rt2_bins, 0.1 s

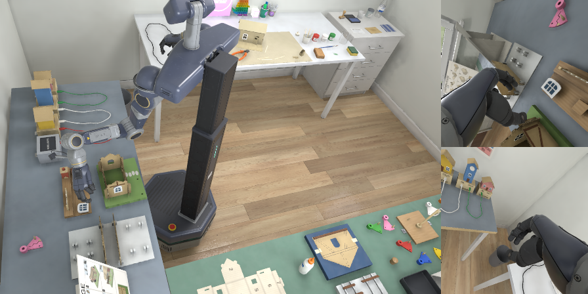R 339 -321 1061, 25 6 -97, 93 25 26, 17, tips 15 31 124, 24 63 126, 6 63 125, -10 40 66, -21 40 59. L 169 522 877, -26 -23 -94, 51 -86 7, 60, tips 15 -10 125, 24 -84 125, 6 -85 125, -10 -41 66, -22 -39 59. Base. Camera -506 1072 2147, 19 -65 -74, -88 -45 17

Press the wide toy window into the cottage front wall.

0 128 128 128 128 128 128 210 128 128 128 128 128 128 128 128 128 128 128 128 128 128 128 132 132 121 127 140 137 97 128 128 128 128 128 128 128 128 128 128 128 128 128 128 128 128 128 128
